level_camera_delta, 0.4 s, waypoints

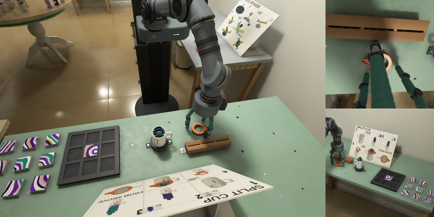R 167 606 401, 0 100 0, -55 0 -83, 88. Camera 1427, 0 76 65, 100 0 0

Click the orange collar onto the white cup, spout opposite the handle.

R500500500500500500461
